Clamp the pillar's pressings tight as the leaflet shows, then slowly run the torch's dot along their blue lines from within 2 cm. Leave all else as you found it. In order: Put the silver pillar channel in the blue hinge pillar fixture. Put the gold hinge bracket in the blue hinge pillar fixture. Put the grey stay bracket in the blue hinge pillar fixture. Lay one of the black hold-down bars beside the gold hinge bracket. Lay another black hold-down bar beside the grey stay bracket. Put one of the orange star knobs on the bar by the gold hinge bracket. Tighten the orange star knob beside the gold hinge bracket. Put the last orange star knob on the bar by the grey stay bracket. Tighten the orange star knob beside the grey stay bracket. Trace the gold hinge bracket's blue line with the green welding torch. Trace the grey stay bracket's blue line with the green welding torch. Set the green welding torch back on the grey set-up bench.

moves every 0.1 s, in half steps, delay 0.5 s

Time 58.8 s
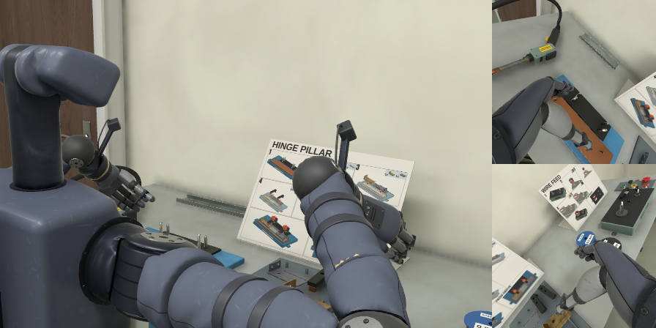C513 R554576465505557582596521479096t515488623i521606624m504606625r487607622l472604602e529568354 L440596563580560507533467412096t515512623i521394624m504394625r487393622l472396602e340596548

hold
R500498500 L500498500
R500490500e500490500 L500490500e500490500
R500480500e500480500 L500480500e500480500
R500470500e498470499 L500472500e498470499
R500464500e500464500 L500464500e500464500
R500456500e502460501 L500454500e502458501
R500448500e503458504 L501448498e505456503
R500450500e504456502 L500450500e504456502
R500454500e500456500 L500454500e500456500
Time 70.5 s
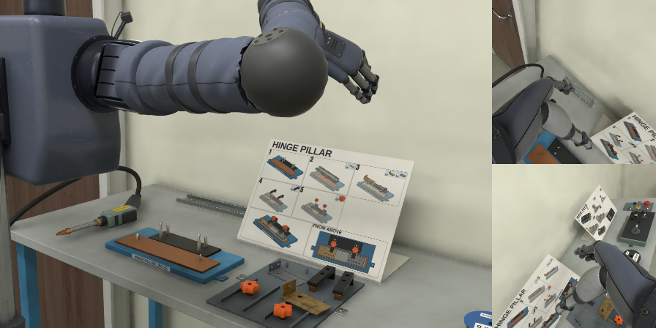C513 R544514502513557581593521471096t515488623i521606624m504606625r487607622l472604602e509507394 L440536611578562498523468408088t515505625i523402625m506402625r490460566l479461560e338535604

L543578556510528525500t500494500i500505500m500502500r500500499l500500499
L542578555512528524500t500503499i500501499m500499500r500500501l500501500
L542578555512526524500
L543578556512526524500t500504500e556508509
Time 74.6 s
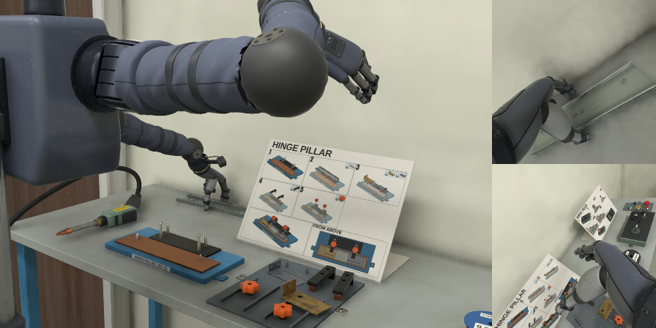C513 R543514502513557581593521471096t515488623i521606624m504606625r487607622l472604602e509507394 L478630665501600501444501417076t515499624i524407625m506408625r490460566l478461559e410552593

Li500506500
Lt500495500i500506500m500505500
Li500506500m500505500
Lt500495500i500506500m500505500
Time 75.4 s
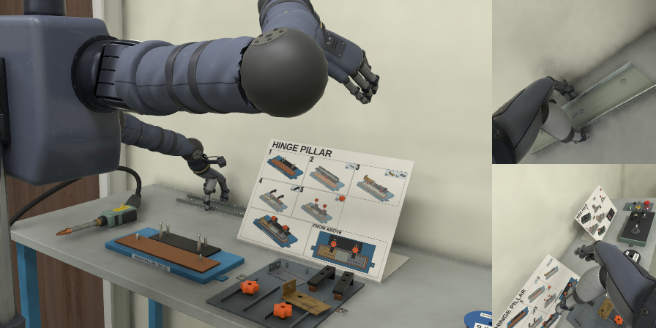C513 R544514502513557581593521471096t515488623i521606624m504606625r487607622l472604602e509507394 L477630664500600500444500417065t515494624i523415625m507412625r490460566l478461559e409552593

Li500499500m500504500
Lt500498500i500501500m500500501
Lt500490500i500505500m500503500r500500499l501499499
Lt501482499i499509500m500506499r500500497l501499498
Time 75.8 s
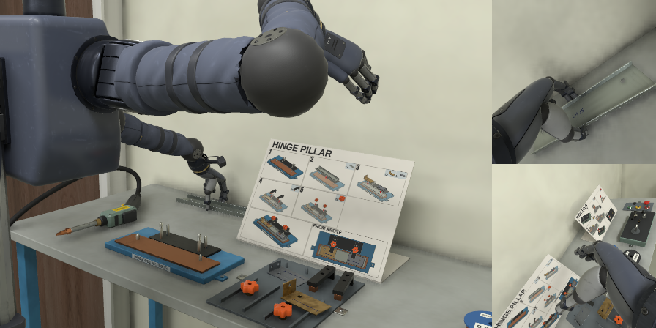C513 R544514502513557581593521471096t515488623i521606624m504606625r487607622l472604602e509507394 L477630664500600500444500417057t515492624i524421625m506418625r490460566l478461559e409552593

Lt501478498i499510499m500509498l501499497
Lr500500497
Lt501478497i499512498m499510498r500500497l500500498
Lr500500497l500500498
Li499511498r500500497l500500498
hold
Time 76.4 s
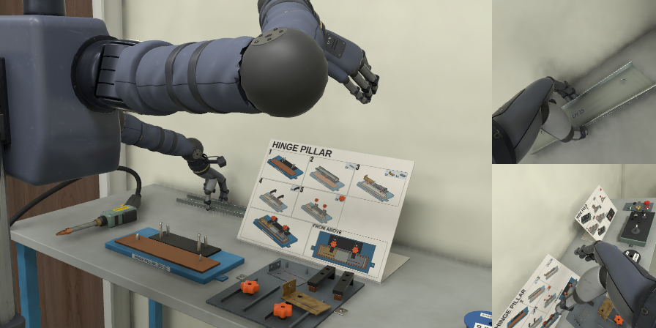C513 R544514502513557581593521471096t515488623i521606624m504606625r487607622l472604602e509507394 L477629664500600500444500417054t515490625i524421626m507421625r490460564l479461558e409552593

L499500502r500499497l500499498
L499494502
L499476502
L500454500r499499498l500499498
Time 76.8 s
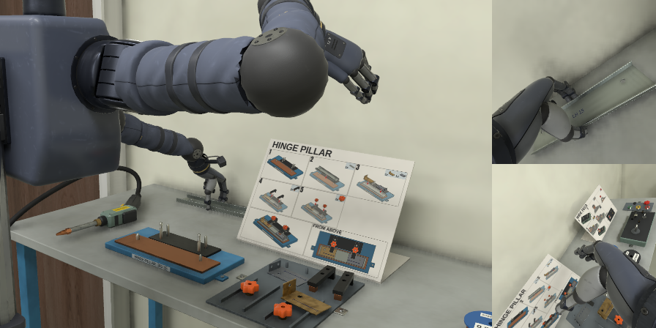C513 R544514502513557581593521471096t515488623i521606624m504606625r487607622l472604602e509507394 L478630664500600500444500417053t515489625i523422625m506422625r490460560l479460554e409552593

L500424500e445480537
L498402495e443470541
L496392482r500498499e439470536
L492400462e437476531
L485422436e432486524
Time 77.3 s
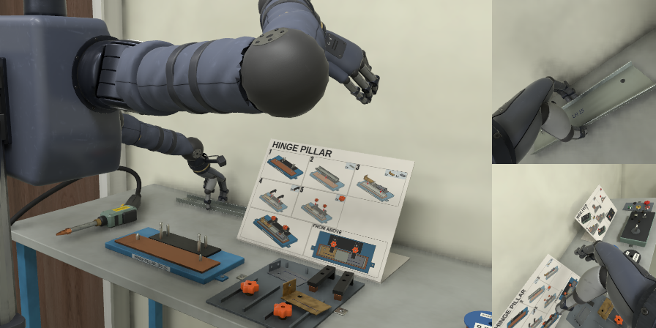C513 R544514503512557581593521471096t515488623i521606624m504606625r487607622l472604602e509507394 L477627665500600500444500417053t515489625i523422625m506421625r490459558l479459552e404552596

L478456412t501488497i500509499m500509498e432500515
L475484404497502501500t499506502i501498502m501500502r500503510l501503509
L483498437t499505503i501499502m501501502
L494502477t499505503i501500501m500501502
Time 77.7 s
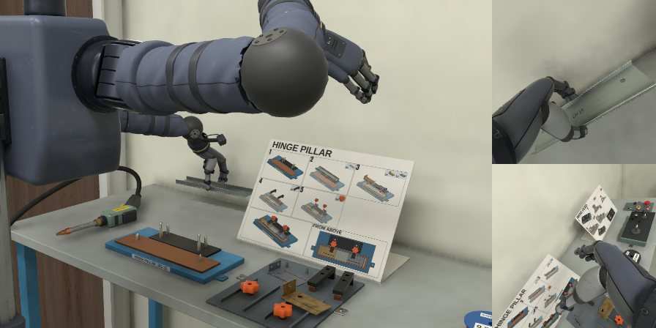C513 R544514502512557581594521471096t515488623i521606624m504606625r487607622l472604602e509507394 L477607662501600501444501417038t515480624i523427625m506426624r490457556l478458551e391546604

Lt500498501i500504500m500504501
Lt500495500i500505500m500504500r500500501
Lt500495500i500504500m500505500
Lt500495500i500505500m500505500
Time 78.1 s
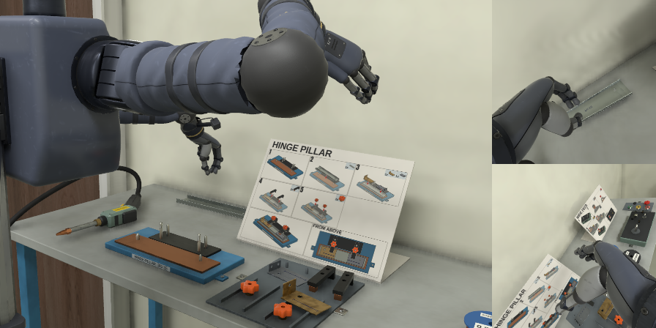C513 R543514502512557581594521471096t515488623i521606624m504606625r487607622l472604602e509507394 L473598644501600501444501417021t516469623i523434625m506433624r490459561l479461555e379547606

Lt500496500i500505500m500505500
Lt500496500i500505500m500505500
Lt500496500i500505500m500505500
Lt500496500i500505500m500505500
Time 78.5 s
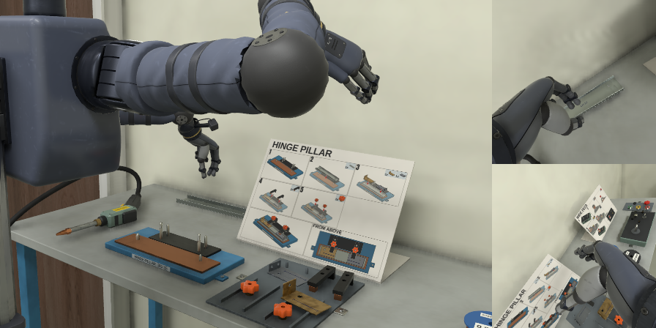C513 R544514502512557581593521471096t515488623i521606624m504606625r487607622l472604602e509507394 L472599643501600500444500417017t515469624i524437625m506437625r490460566l479461560e379547606

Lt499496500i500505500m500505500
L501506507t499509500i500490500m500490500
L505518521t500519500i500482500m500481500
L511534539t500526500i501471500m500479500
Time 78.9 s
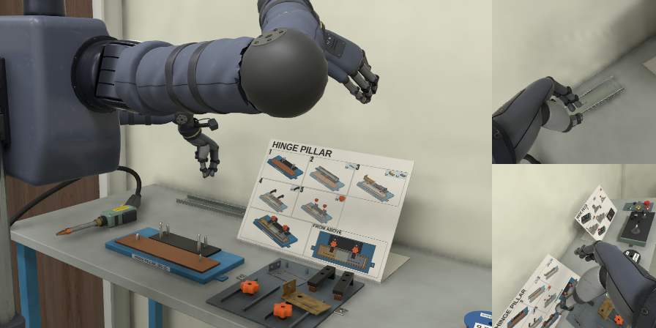C513 R544514502513557581593521471096t515488623i521606624m504606625r487607622l472604602e509507394 L472598643501600500444500417006t516464624i524443625m506443625r490460566l479461560e379547606

L516548560t500527500i499478501m500472500
L519558568t500522500i500479500m500478500
L517562567m500484499
L512556551
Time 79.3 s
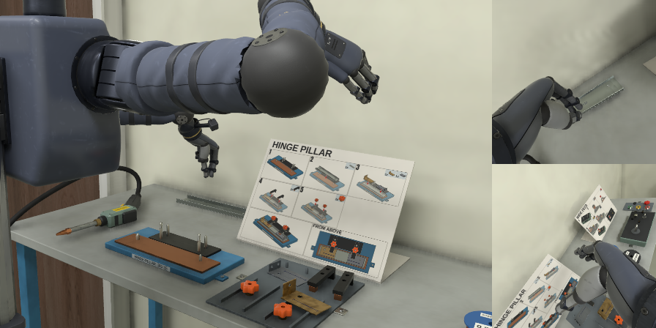C513 R544514502513557581593521471096t515488623i521606624m504606625r487607622l472604602e509507394 L473599645501600500444500417008t515465625i524442626m506442625r490460566l479461560e380548606

L505544525
L501528507
hold
L500502500502498501500
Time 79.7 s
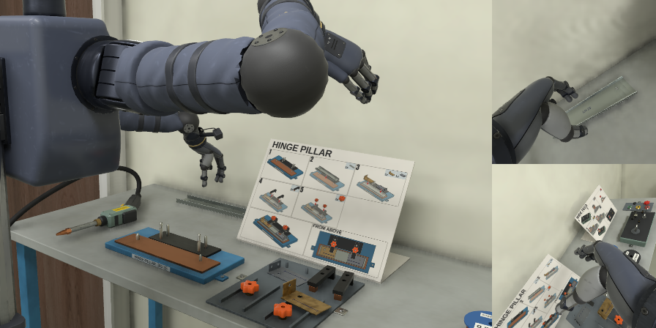C513 R544514502513557581593521471096t515488623i521606624m504606625r487607622l472604602e509507394 L476611657500600499444499417070t515496625i524412626m506411626r490460566l479461560e392550602

L500500500
hold
L501508503
L499522502
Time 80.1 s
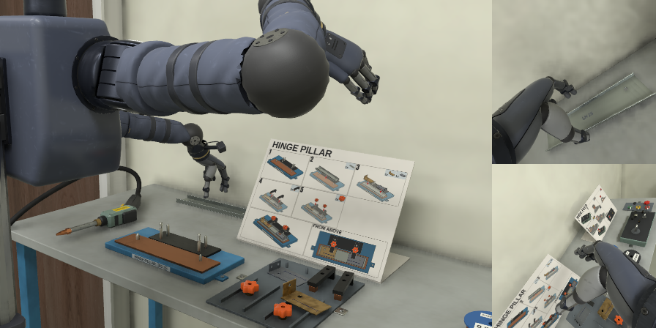C513 R544514502513557581593521471096t515488623i521606624m504606625r487607622l472604602e509507394 L477619662500600499444500417077t515500625i524408626m506407625r490460566l479461560e398551600

L500534500500502500500
L500538500
L500536500
L500532500
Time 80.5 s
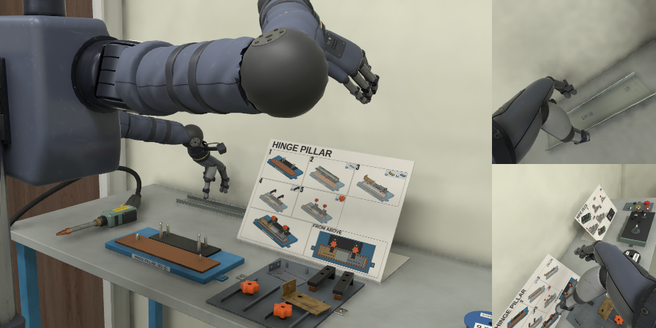C513 R544514502513557581593521471096t515488623i521606624m504606625r487607622l472604602e509507394 L477619662500600500444500417077t515500625i524408626m506407625r490460566l479461560e398551599

L500522500
hold
Lm500500501
L499504502t500498500m500502501
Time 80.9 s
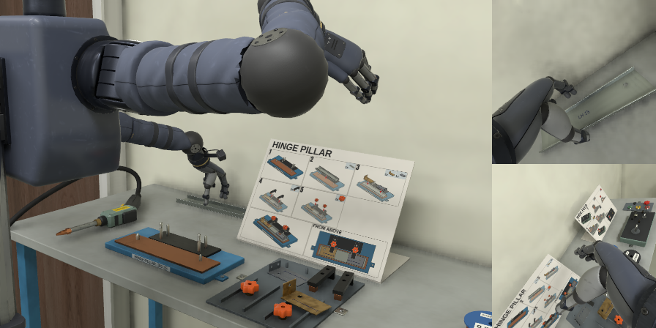C513 R544514502513557581593521471096t515488623i521606624m504606625r487607622l472604602e509507394 L477626662500600500444500417077t515500625i524408626m506407625r490460566l479461560e403553596

L499504502500500500500t500493500i499502500m500504500r500500498l500499498
Lt500490501i499504500m500505500r500500497l501500497
Lm500504500l501500497
Lt501487500i500506500m500507500r500500497l501500497
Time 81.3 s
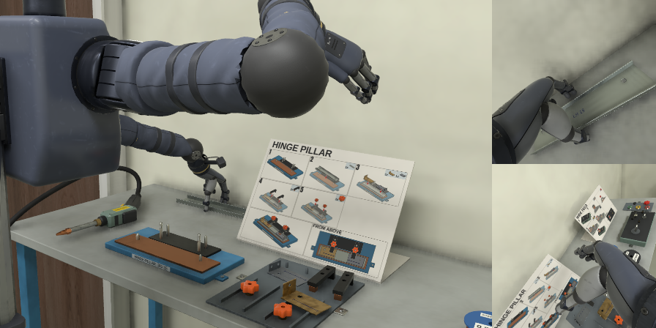C513 R544514502513557581593521471096t515488623i521606624m504606625r487607622l472604602e509507394 L477630662500600500444500417077t515500625i524408626m506407625r490460566l479461560e406553595

L499500502t501481499i500508500m500509499r500500497
Lt501482499i500508500m500509499l500500498
Lt501482497i500509499m500510499r500500497l500500498
Lt500482497i500510499m500512499l500500498
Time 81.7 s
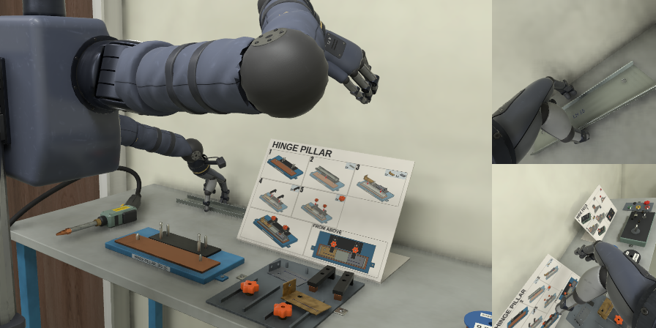C513 R544514502513557581593521471096t515488623i521606624m504606625r487607622l472604602e509507394 L477630662500600500444500417070t515496625i523410626m506411625r490460564l479461558e406553595

Lt500481497i500510499m500512498r500499497l500499498
L500500500t500480497i499510499m499513498l500499498
hold
Lr500499499l500499499
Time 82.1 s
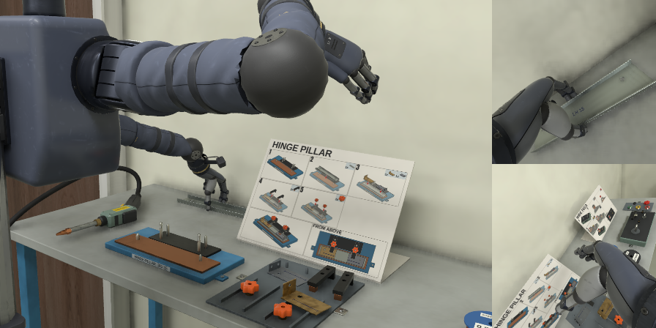C513 R544514502513557581593521471096t515488623i521606624m504606625r487607622l472604602e509507394 L477629662500600500444500417054t516487625i523418626m506418625r490460560l479461554e405553595

hold
hold
L497500501r499499499l500499499
hold
hold
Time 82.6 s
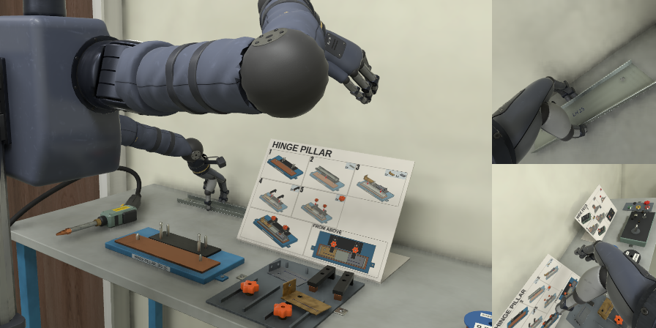C513 R544514502513557581593521471096t515488623i521606624m504606625r487607622l472604602e509507394 L477629663500600500444500417053t515487625i523419626m506419625r490458557l478459551e405553595

L497500501
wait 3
L498498499
L498494499
L500490500
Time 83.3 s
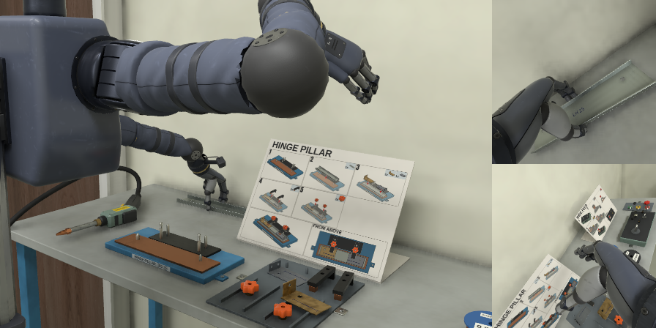C513 R544514502513557581593521471096t515488623i521606624m504606625r487607622l472604602e509507394 L477629663500600500444500417053t516487625i523419626m506419625r490458556l478458551e405554595

L502486501
L502480501
L500476500
L500470500
L500464500
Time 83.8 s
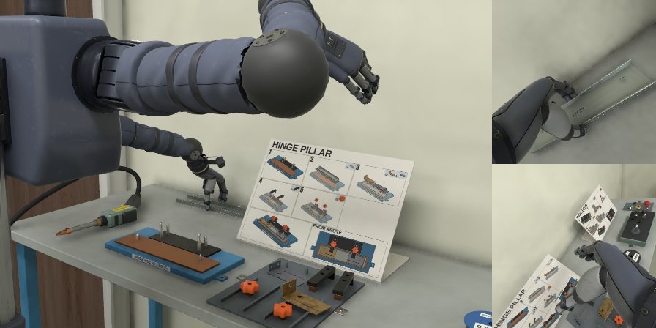C513 R544514502512557581593521471096t515488623i521606624m504606625r487607622l472604602e509507394 L477629663500600500444500417053t515487625i523419626m506419625r490458556l478458551e403554596

L500460500e482484518
L501458498e480482517
L499452497e478484516
L499446493e476484517
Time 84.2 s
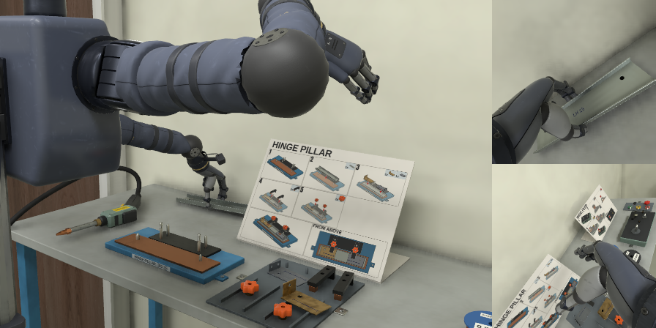C513 R544514502512557581593521471096t515488623i521606624m504606625r487607622l472604602e509507394 L477626663500600500444500417053t515487625i523419626m506419625r490458556l478458551e401553597

L498442490e473482518
L494440481
L492438471
L490446454
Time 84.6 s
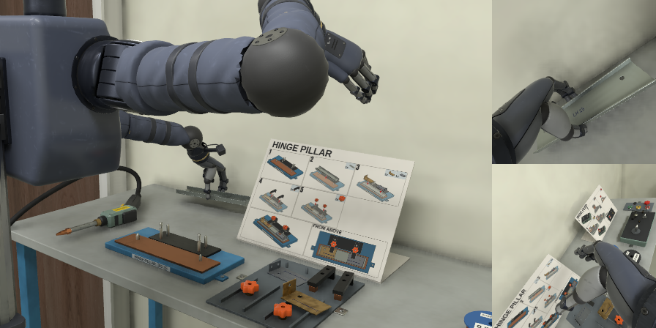C513 R544514503512557581593521471096t515488623i521606624m504606625r487607622l472604602e509507394 L477618663500600500444500417053t515487625i523419626m506419625r490458556l478458551e396550601

L484458438
L480472425
L480480416
L478490410e461506502
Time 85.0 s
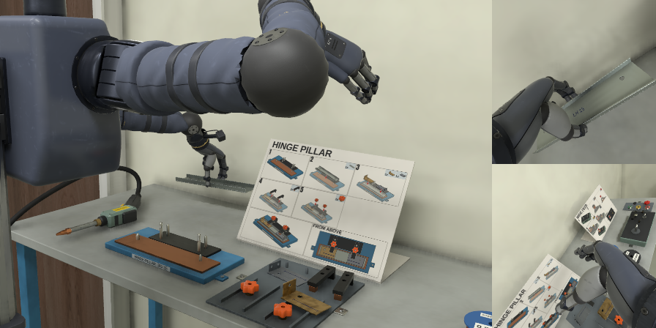C513 R544514503512557581593521471096t515488623i521606624m504606625r487607622l472604602e509507394 L476606660500600501444501417053t515487625i523419626m506419625r490458556l478458551e389547604

L478496410497502501500e464506500
L478500410e471510496
L479498409e476512494
L478498408e480514494
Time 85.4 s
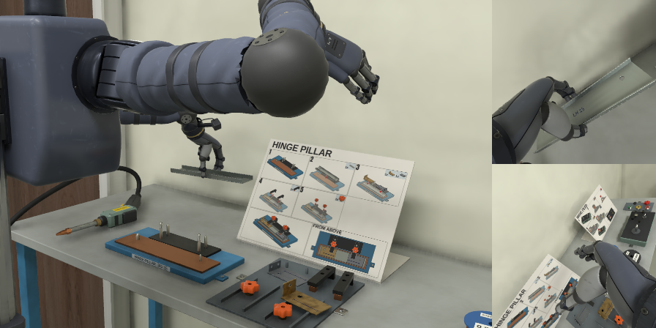C513 R544514502512557581593521471096t515488623i521606624m504606625r487607622l472604602e509507394 L473598646500600501444501417053t515487625i523419626m506419625r490458556l478458551e379548606

L479498409500502500500e486514493
L478500410e490514493
L478500410e497516492
L478498410e503518490
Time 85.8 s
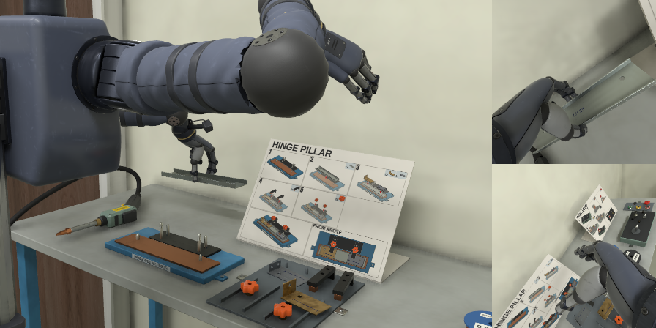C513 R544514502512557581593521471096t515488623i521606624m504606625r487607622l472604602e509507394 L468597627500600500443501418053t515487625i523419626m506419625r490458556l478458551e372550605

L479498409499502502500e508520488
L479498409e511520488
L478498410e516524486
L478498410e520526483
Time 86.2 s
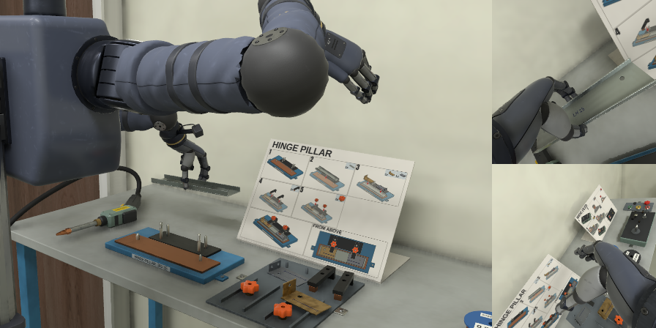C513 R544514502512557581593521471096t515488623i521606624m504606625r487607622l472604602e509507394 L464598607501600501442501418053t515487625i523419626m506419625r490458556l478458551e369553604

L478502410t499479496m501512496e525528481
L479510413499502502500
L481520418
L485538429
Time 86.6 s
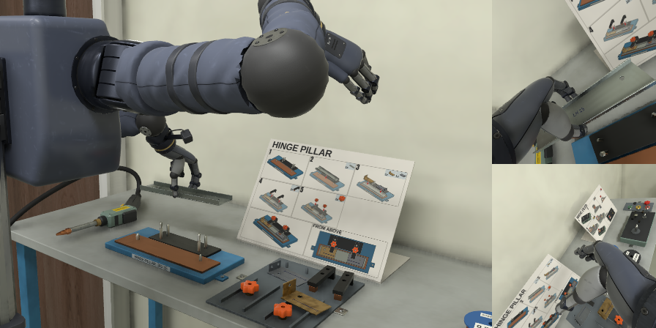C513 R544514502513557581593521471096t515488623i521606624m504606625r487607622l472604602e509507394 L459598587500600501442501419053t515487625i523419626m506419625r490458556l478458551e371558601

L486552444t502479497m499512497
L490556468
L496550487e489512490
L499538497e493504496
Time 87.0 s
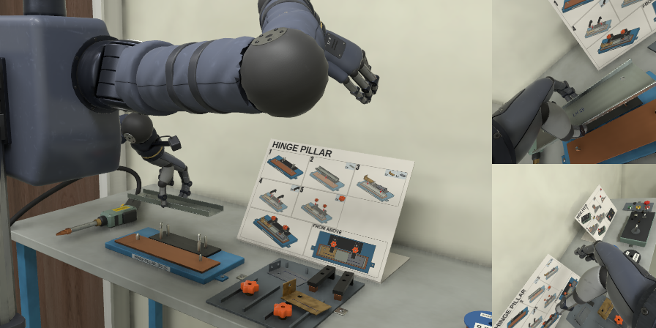C513 R544514502513557581593521471096t515488623i521606624m504606625r487607622l472604602e509507394 L454599568500600501441500419053t514487625i523420625m507419625r490458556l478458551e376565595

L500526500e493506496
L500518500e494504499
L500514500
L500506500
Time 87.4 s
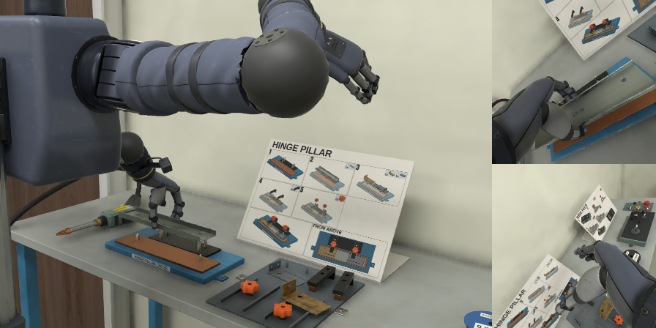C513 R544514502512557581593521471096t515488623i521606624m504606625r487607622l472604602e509507394 L452611558499600500441500419053t515487625i523420625m507420625r490458556l478458551e376571590

hold
hold
L500498500
L500502500
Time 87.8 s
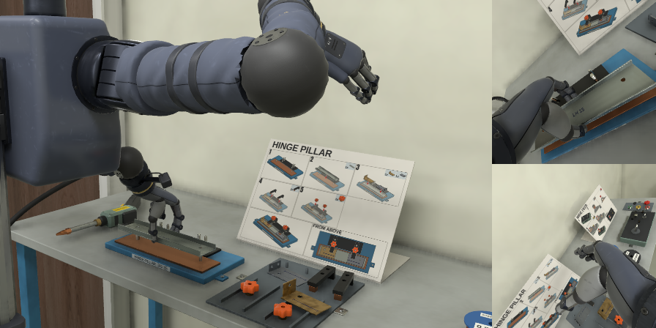C513 R544514502512557581593521471096t515488623i521606624m504606625r487607622l472604602e509507394 L452617558499600500441500419053t515487625i523420625m506420625r490458556l478458551e375572589

L500504500
L500504500
hold
L500498500502500501500
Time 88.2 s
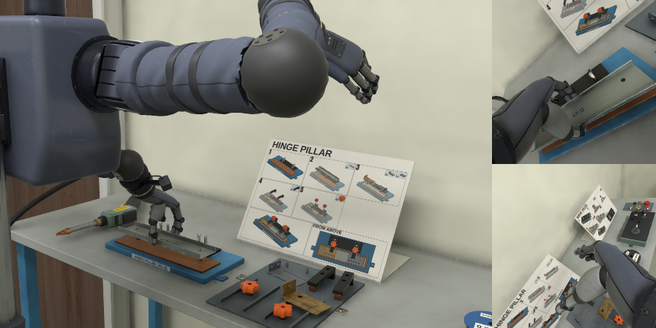C513 R544514502513557581593521471096t515488623i521606624m504606625r487607622l472604602e509507394 L452618558499600500441500419053t515487625i523420625m506420625r490458556l478458551e375572589

L500500500
L498504499
L498506499
L500506500t502479497
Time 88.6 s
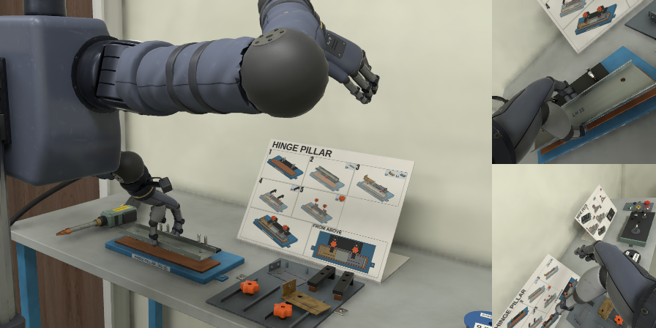C513 R544514502513557581593521471096t515488623i521606624m504606625r487607622l472604602e509507394 L452619558499600500441500419053t515487625i523420625m506420625r490458556l478458551e374572589

L500506500
L501508498
L500508500
L500506500
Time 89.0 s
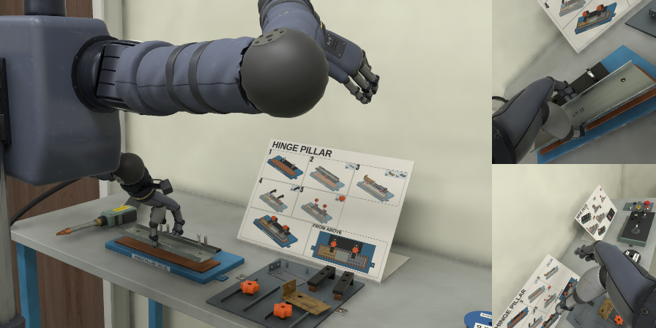C513 R544514502513557581593521471096t515488623i521606624m504606625r487607622l472604602e509507394 L452620558499600501441500419053t515487625i523420625m506420625r490458556l478458551e375573589

L500506500
L500506500
L498504499
L498502499
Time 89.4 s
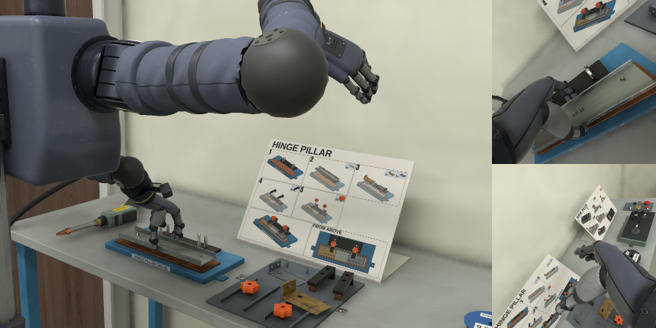C513 R544514502513557581593521471096t515488623i521606624m504606625r487607622l472604602e509507394 L452622558499600501441500419053t516487625i523420625m506420625r490458556l478458551e374573588

hold
hold
hold
Ri501500500r500492501l500499501
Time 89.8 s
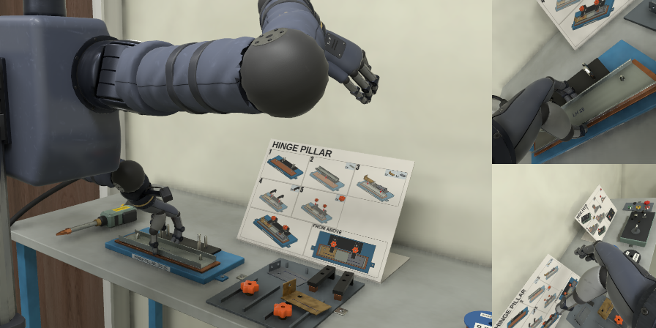C513 R544514502513557581593521471096t515488623i521606624m504606625r487607622l472604602e509507394 L452624558499600501441500419053t515487625i523420625m506420625r490458556l478458551e374574588

Ri502500500m501500500r500462496l502480507
Rm502500500r502437471l505448498
Ri502500500m502500500r502447450l507438471
Rr502475452l505460452
Rl502487464
Rr501500492l500500483
Rr501500498
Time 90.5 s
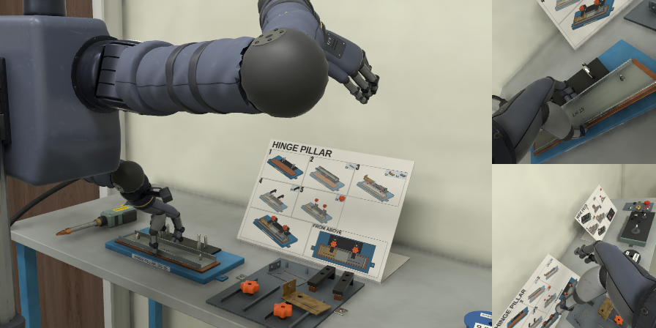C513 R544514502513557581593521471096t515488623i522605624m505606625r487580621l473591608e509507394 L452624558499600501441500419053t516487625i523420625m506420625r490458556l478458551e374574588

Rr500500498l500501497 L500498500
hold
L500498500
hold
